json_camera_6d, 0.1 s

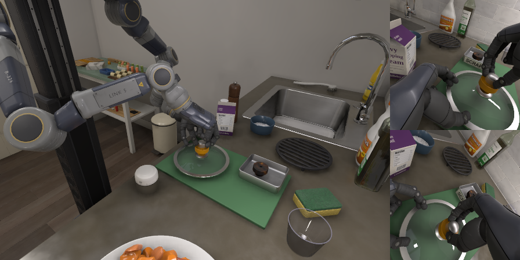R 21 37 670, -2 85 52, 100 3 -1, 18, tips 15 31 124, 24 63 126, 7 64 125, -10 41 57, -22 41 51. L 6 40 757, 14 92 -36, -99 13 -7, 60, tips 19 -10 125, 24 -85 126, 9 -86 124, -9 -40 65, -21 -39 59. Base. Camera 461, 2 -86 -52
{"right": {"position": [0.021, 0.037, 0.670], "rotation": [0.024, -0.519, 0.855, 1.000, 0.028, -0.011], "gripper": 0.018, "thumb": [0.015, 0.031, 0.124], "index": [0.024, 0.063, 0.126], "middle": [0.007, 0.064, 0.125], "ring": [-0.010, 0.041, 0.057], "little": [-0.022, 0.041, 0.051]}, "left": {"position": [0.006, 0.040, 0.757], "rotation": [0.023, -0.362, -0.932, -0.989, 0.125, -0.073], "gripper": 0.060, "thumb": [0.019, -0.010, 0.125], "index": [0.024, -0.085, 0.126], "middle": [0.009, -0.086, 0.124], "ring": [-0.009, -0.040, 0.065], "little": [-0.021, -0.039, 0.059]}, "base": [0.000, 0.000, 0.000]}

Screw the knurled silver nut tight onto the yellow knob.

{"right": {"position": [0.021, 0.037, 0.671], "rotation": [0.433, -0.456, 0.778, 0.901, 0.243, -0.359], "gripper": 0.003, "thumb": [0.018, 0.047, 0.119], "index": [0.022, 0.054, 0.123], "middle": [0.006, 0.056, 0.122], "ring": [-0.010, 0.043, 0.056], "little": [-0.022, 0.042, 0.050]}, "left": {"position": [0.008, 0.045, 0.762], "rotation": [0.035, -0.352, -0.935, -0.989, 0.120, -0.082], "gripper": 0.062, "thumb": [0.015, -0.009, 0.125], "index": [0.024, -0.086, 0.126], "middle": [0.006, -0.086, 0.125], "ring": [-0.009, -0.040, 0.064], "little": [-0.021, -0.039, 0.059]}, "base": [0.000, 0.000, 0.000]}
